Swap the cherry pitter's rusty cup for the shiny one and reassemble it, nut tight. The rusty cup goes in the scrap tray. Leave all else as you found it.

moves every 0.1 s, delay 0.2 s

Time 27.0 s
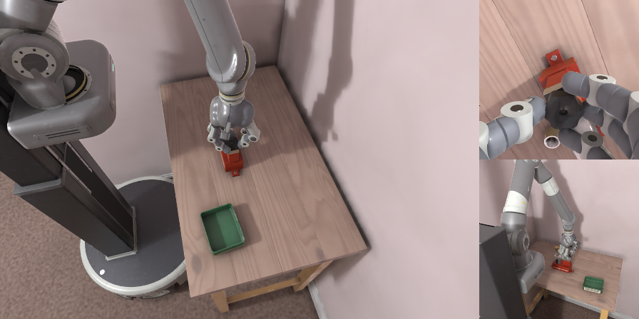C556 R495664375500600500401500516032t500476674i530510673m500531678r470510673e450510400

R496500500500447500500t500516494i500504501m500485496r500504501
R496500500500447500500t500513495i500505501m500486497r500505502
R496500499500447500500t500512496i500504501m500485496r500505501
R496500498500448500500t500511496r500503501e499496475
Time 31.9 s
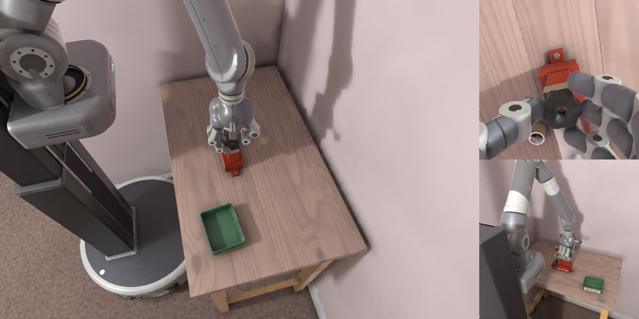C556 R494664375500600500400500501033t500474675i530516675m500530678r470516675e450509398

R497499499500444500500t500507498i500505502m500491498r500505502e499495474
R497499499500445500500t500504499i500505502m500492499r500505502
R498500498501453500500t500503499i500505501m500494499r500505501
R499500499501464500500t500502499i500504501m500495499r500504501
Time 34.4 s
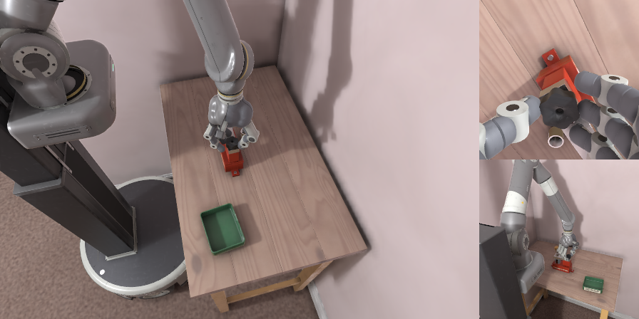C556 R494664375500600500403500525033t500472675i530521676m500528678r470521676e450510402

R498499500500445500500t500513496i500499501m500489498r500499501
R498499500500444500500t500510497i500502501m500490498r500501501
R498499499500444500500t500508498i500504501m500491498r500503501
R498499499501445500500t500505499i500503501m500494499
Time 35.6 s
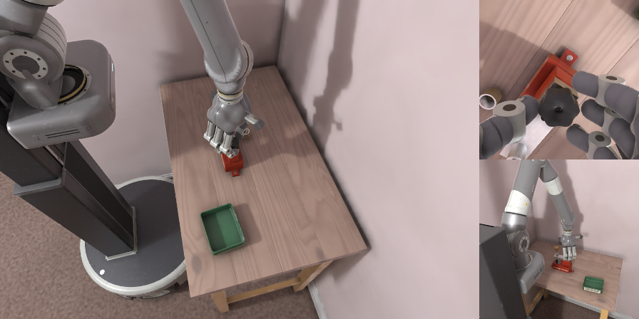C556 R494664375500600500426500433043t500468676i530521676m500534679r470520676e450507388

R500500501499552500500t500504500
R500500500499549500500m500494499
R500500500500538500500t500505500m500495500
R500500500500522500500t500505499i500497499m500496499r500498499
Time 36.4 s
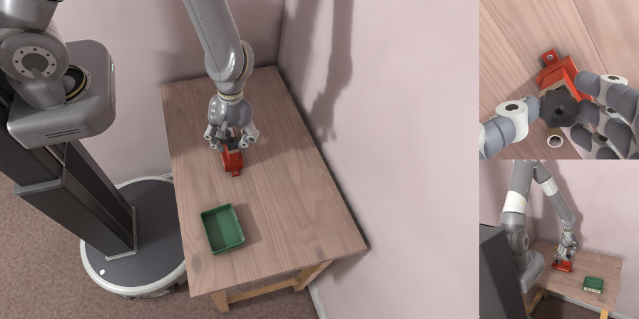C556 R494664375500600500403500525034t500471675i530521677m500528678r470522677e450510401

R498499500500445500500t500512497i500499501m500489498r500500501
R497499500500444500500t500509498i500502502m500490498r500502502
R498500499500444500500t500507498i500504501m500491498r500503501
R498500499501446500500t500504499i500504501m500493498r500504501
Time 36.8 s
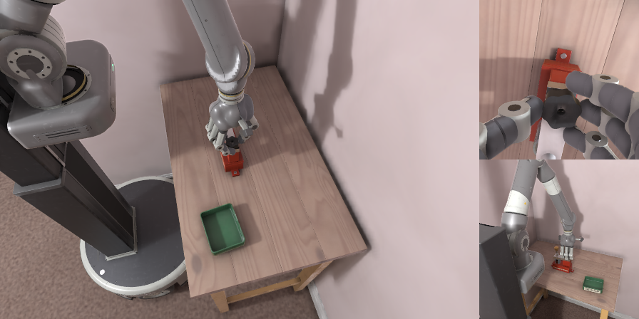C556 R494664375500600500412500452033t500472675i530515676m500529679r470516675e450508393

R498500499501453500500t500503499i500504501m500494499r500504501
R499500499500463500500t500502499i500503501
R499500500500479500500t500502499i500503501m500495499r500503501
Rt500503499
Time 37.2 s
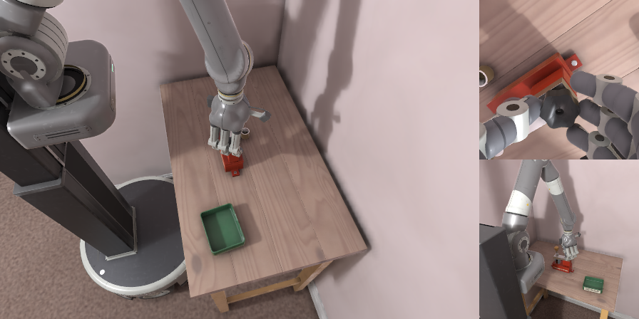C556 R494664375500600500462500408034t500471676i530519677m500529678r470520677e450506385

Rt500505499i500501500m500494498r500501500
Rt500507498i500499499m500493498r500499499
Rt500505499m500495499r500499500
Rt500502500i500499500m500498500
R499500499500504500500t500499500i500502501m500501500r500502501
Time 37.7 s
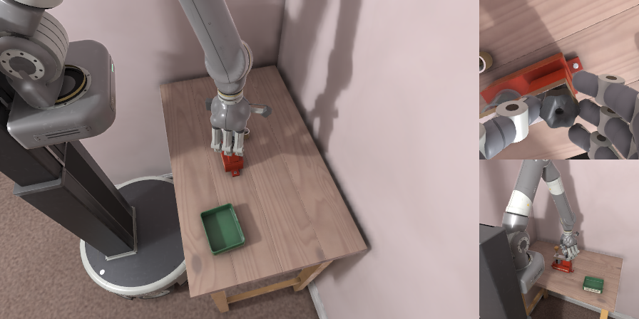C556 R494664375500600500479500402034t500470676i530521677m500528678r470522677e450506383

R499500499500522500500t500497500i500504501m500502500r500503500e500500503
R500500500500541500500t500496500i500505500m500504500r500505500
R501500500500550500500t500496500i500505500m500505500r500505500
R501500500500553500500t500494499i500510500r500509500
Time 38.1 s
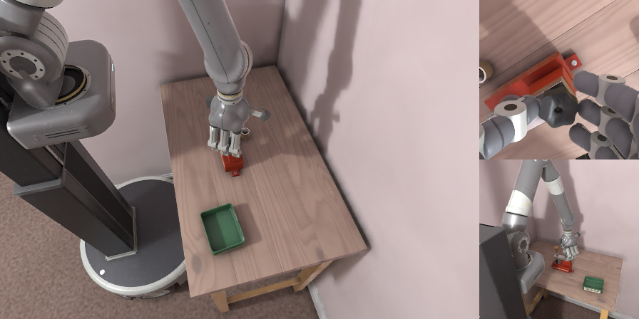C556 R493664375500600500457500410038t500468676i530523678m500530679r470523677e450506384

R500500500500554500500t500497500
R500500500499554500500t500505500i500498501m500494500r500498501
R500500500499552500500t500505500i500496500m500494499r500496500
R500500501500549500500t500505500i500495500m500494499r500496500e499505519
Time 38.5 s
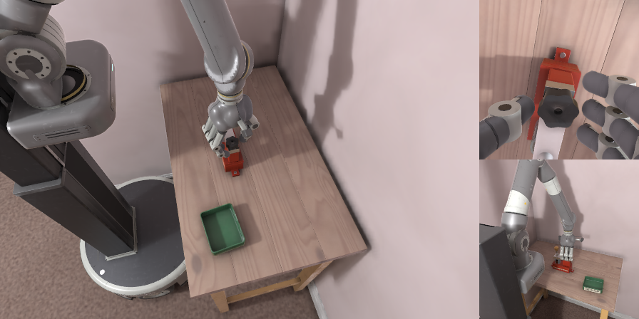C556 R493664375500600501409500459047t500463676i530531678m500534679r470531677e450508392

R500500500500538500500t500505500i500497500m500496500r500497500
R500500499500522500500t500505500m500499500
R500500500500497500500t500510497i500495499m500495499r500495499
R500500500500475500500t500520493i500490497m500489496r500491497
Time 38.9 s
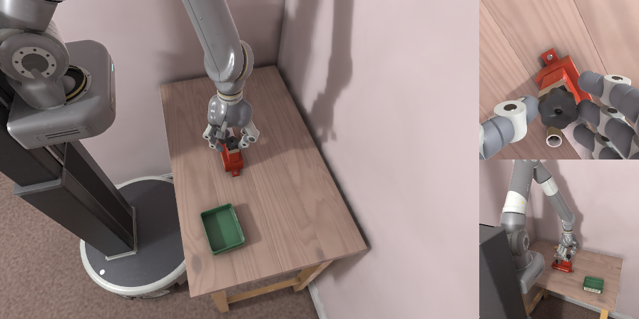C556 R493664375500600500406500533036t500469676i530526678m500528678r470527678e450510401

R500500500500458500500t500522491i500489496m500487496r500490496
R499500500500448500500t500518494i500494498m500488497r500494498
R498499500500445500500t500515495i500497500r500497500e500493475
R497499500500444500500t500512497i500501501m500488498r500500501
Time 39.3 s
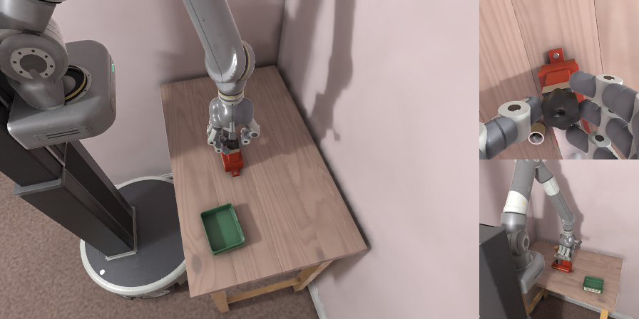C556 R494664375500600500400500491033t500473675i530516675m500529678r470517675e450509398

R497500499500444500500t500510497i500502501m500489498r500502501
R498499499500446499500t500507499m500493499
R498500499501453499500t500503499i500500499m500498499r500501500
R499500499501467500500t500500499m500501500
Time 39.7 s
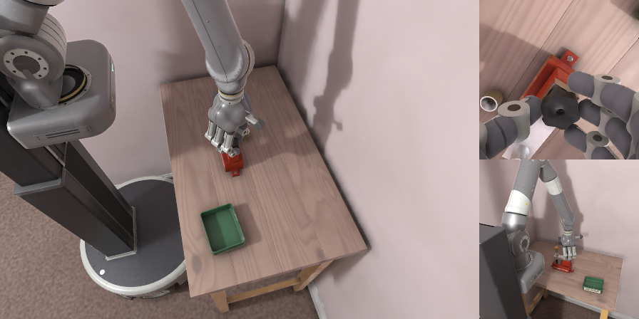C556 R494664375500600500439500421033t500472675i530517676m500529678r470517676e450507389

R499500499500501500500t500499499i500501500m500503500r500501500
R499500499500534500500t500498500i500503501m500504500r500503500
R499500500500549500500t500497500i500505501m500505500r500504500e500502515
R500500500500553500500t500494500i500513502r500511501
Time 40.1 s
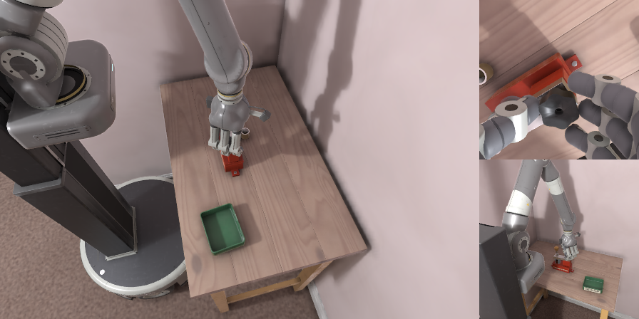C556 R493664375500600500457500410038t500469675i530517675m500530678r470518676e450506384

R501500499500554500500t500494500i500513502m500501500r500512502
R501500500500554500500t500503500i500503502m500494500r500503502
R500500501500553500500t500504500i500498501
R500500500500549500500m500494499
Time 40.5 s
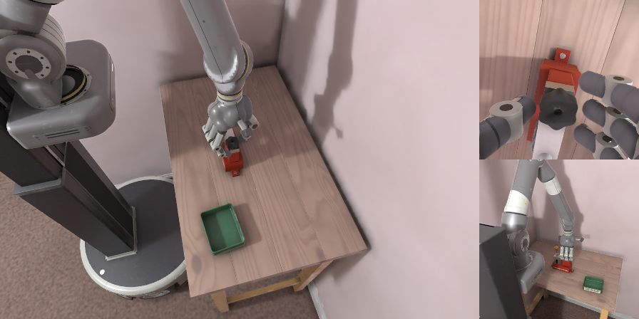C556 R494664375500600500405500469047t500464676i530529677m500534679r470529677e450507392

R500500500500538500500t500504500m500495500e500505515
R500500500500522500500t500500501m500499500r500501500
R500500499500497500500t500510497i500495498m500494498r500495498
R500500500500475500500t500520493i500489497m500488496r500490497
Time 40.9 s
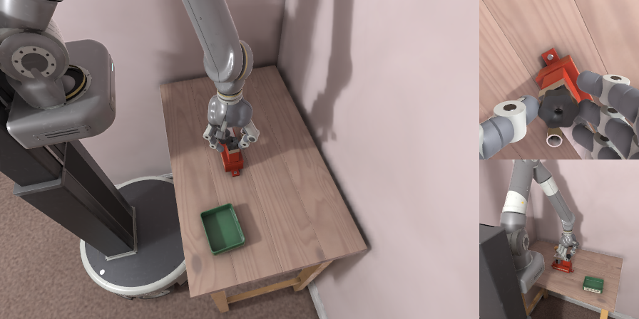C556 R494664375500600500406500533036t500468676i530525678m500528678r470526678e450510401

R500500500500458500500t500525490i500487496m500486495r500488496
R499500500500449500500t500520493i500492498m500487496r500492498
R498499500500445500500t500518494i500496499m500485496
R497499500500445500500t500513496i500501501m500487497r500500501e499494476
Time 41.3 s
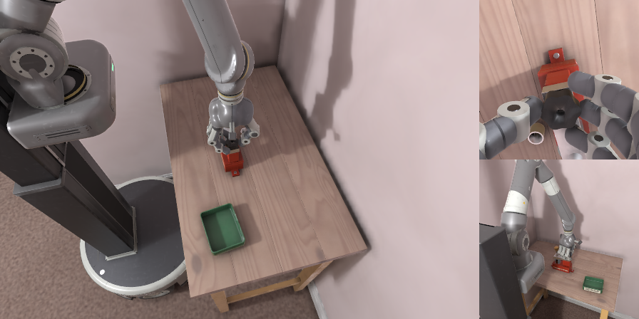C556 R494664375500600500400500491033t500473675i530515675m500529678r470516675e450509397

R497499499500445500500t500510498i500503502m500489498r500503502
R498499499500446500500t500507498i500504502m500490498r500504502
R498499499500453500500t500505499i500505502m500492499r500505502
R498500499500464500500t500504499i500504501m500493499r500504501
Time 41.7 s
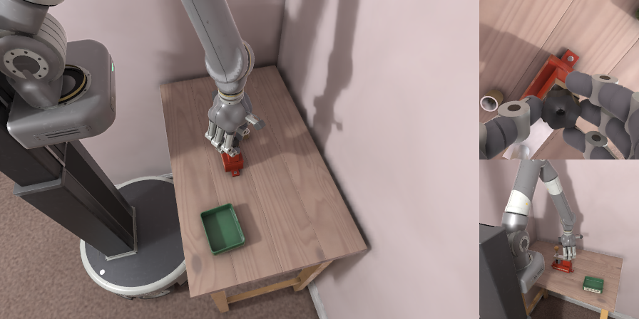C556 R494664375500600500440500420033t500472675i530515676m500529678r470516676e450507388

R499500499501480500500t500502499i500504501m500494499r500504501
R499500499501493500500t500502500m500495499r500503501
Rt500501500i500503501r500503501
Rt500504499i500501500m500495499r500501500
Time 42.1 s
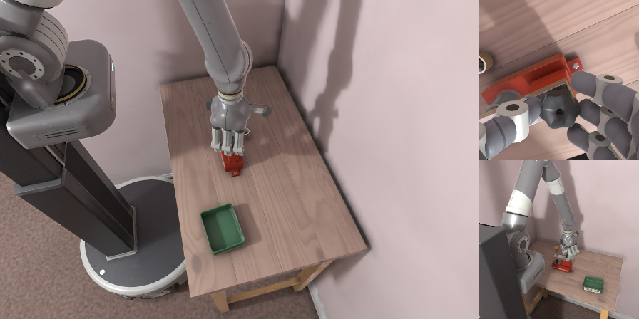C556 R494663375500600500479500402035t500470676i530520677m500528679r470521677e450506383

Rt500503499m500496499
R499500500500501500500t500501500i500499500m500499500
R499500500500505500500t500499500i500501500m500501500
R500501500500522500500t500498500i500502500m500503500r500502500
R500501500500540500500t500496500i500504500m500504500r500504500
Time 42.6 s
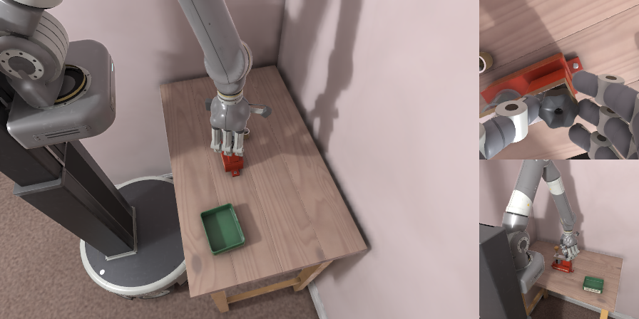C556 R494663375500600500478500402036t500469676i530521678m500528679r470522677e450506382

R500500500500550500500t500495500i500505500m500505500r500505500e500502517
R500500500500553500500t500494499i500510500r500509500
R500500500499554500500t500498499i500509500m500502499
R501500500499554500500t500506500i500499501m500494500r500498501e499505522
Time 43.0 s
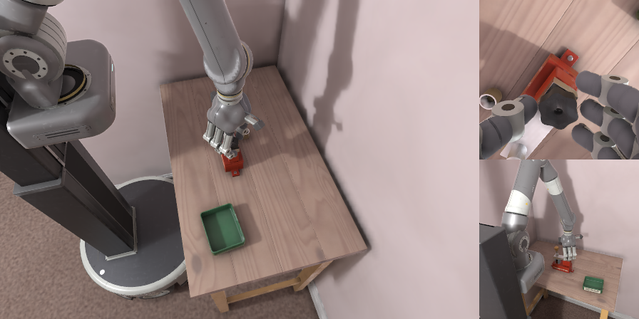C556 R493664375500600501426501433044t500465676i530525678m500533679r470526677e450507387

R501500501500553500500t500505500i500496500m500494499r500496500
R500500499500549500500r500496500
R500500500500537500500t500505500i500497500m500496500r500497500
R500500501500522500500m500499500
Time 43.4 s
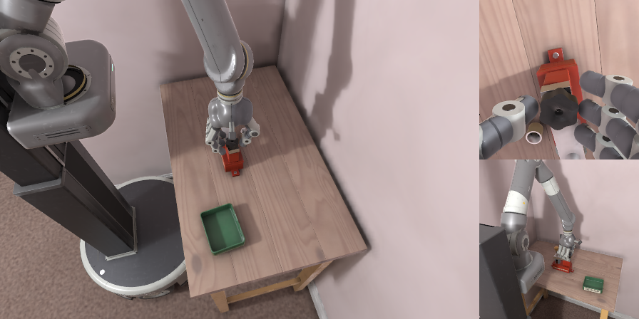C556 R494664375500600500400500499039t500467676i530528678m500530678r470528678e450509397

R500500500500498500500t500510497i500495499m500495499r500496499
R500500499500475500500t500520493i500490497m500489496r500491497
R499499500500458500500t500523491i500489496m500486495r500489496
R499499500500449500500t500518493i500494498m500487496r500493498
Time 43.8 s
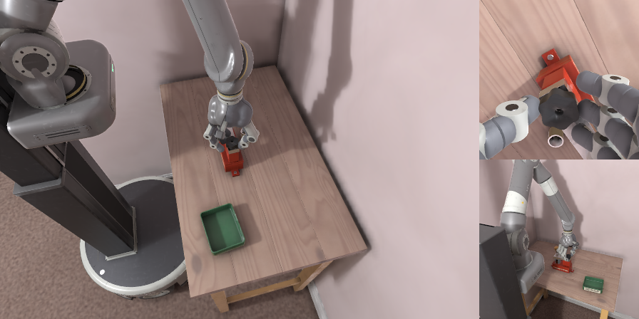C556 R494664375500600500403500525034t500471676i530524678m500528678r470524677e450510401

R498499500500445500500t500516495i500497500m500485497r500496500
R497498499500444500500t500512496i500500501m500488497r500501501e499494475
R498498499500444500500t500510497i500502501m500489498r500502501
R498498499500446500500t500507498m500493498
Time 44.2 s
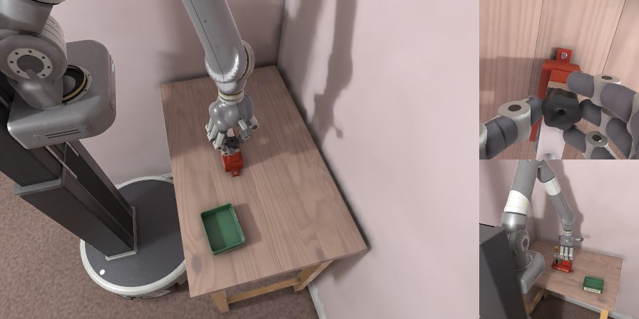C556 R494664375500600500413500451033t500473675i530516675m500529678r470516675e450508393

R498498498500454500500t500503499i500501500m500497499r500499500
R499498498500468500500t500500499m500501500r500499500
R499498499501501500500t500499500i500501500m500503500r500501500
R499499499501534500500t500498500i500503500m500504500r500503500
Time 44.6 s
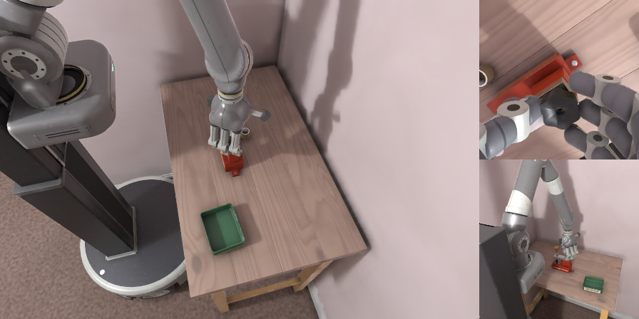C556 R494664375500600500462500408034t500472675i530517676m500529678r470517676e450506385

R500500499500550500500t500497500i500504500m500505500r500505500
R500501500499554500500t500494500i500512501r500512501e500503518
R500501500500554500500t500494500i500512502m500501500r500513502
R500501500500554500500t500504500i500503502m500494499r500503502
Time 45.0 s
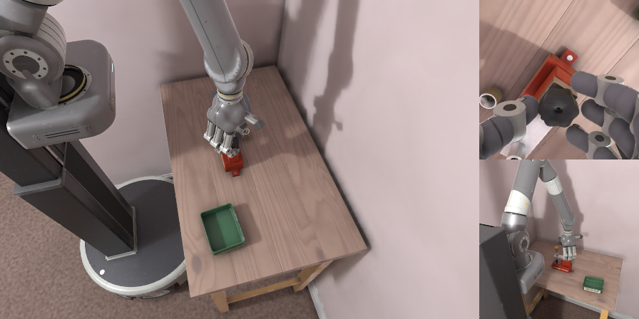C556 R493663375500600501433500426042t500468676i530519676m500533679r470519676e450507388

R500500500500553500500t500505500
R500501500499549500500t500505500m500494500r500497501
R500500500499537500500t500505500m500495500r500498500
R500500500500522500500t500505499i500498500m500498500
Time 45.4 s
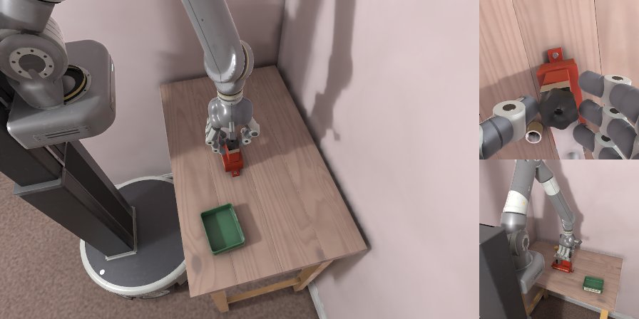C556 R494664375500600501400500508038t500468676i530526678m500530678r470526678e450509397

R500500500500498500500t500515495i500493498m500493498r500493498
R500500499500475500500t500523491i500489496m500488496r500489496
R499500500500458500500t500521492i500491497m500489496r500491497
R498499500500448500500t500518494m500487496r500494498
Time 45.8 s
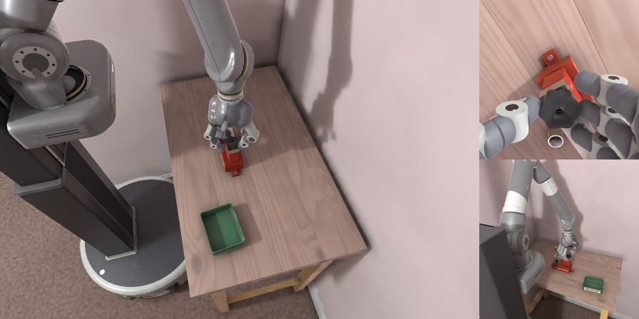C556 R494664375500600500403500525034t500471675i530521677m500529678r470522677e450510402

R497498500500445500500t500514496m500487497r500499501e498492474
R497497499500444500500t500511497i500501501m500489498r500501501
R498497499500444500500t500510497i500503501m500491498r500503501
R498497499500446500500t500508498i500504502m500492498r500503501
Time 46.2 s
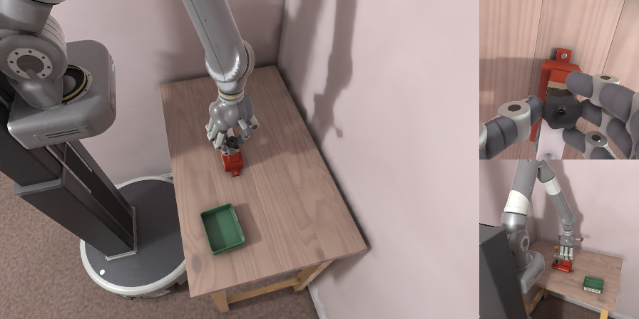C556 R494664375500600500412500452034t500473675i530515675m500530678r470515675e450508393

R499497498501453500500t500505498i500504501m500494498r500504501
R499497498501463500500t500504499i500504502r500504502
R499497499500479500500t500504499i500503501m500495499
Rm500495499
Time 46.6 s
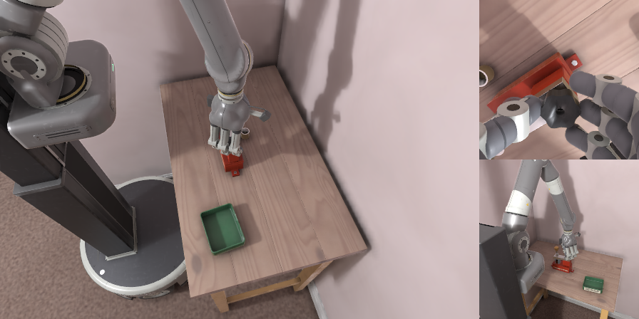C556 R494663375500600500468500405035t500471676i530519676m500529678r470519676e450506385

Rt500506498
Ri500499500m500494499
Rt500505499i500499500m500495499
Rt500502500i500499500m500499500
R500500499500504500500t500499500i500501500m500501500r500501500
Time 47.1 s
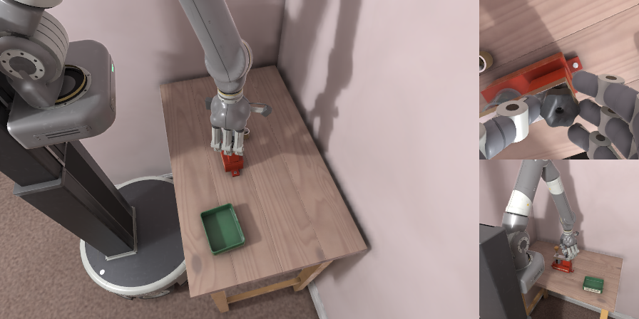C556 R494663375500600500479500402035t500470676i530520677m500529678r470521678e449506383

R500500499500522500500t500498500i500503500m500503500r500502500
R500500500500541500500t500497500i500505500m500504500r500504500
R500501501500550500500t500496500i500506500m500505500r500505500
R500501500500553500500t500494499i500510500r500510500e501503516
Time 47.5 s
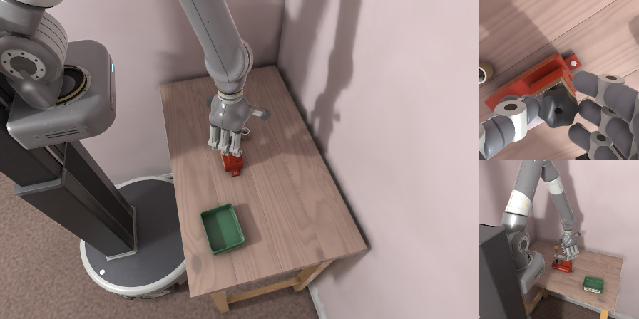C556 R494663375500600500465500406038t500468676i530521677m500530679r470522678e449506384

R500501500500554500500t500497499m500501499
R499501500500554500500t500506499i500498500m500494499r500498500
R500501500499552500500t500505500i500497501r500496501
R500501500499549500500t500505500m500495500r500496500
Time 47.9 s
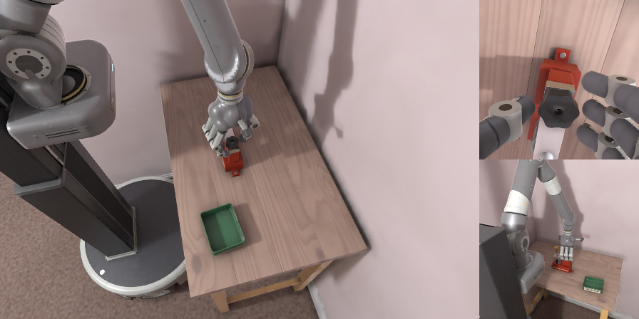C556 R494663375500600501405500469047t500464676i530531677m500534678r470531678e450507392

R500501500500538500500t500501500i500497500m500495500r500497500
R500500500500522500500t500505498m500498499r500497499
R500500500500497500500t500517495i500492498m500493498r500492498
R500500500500475500500t500526490i500488496m500487496r500487496
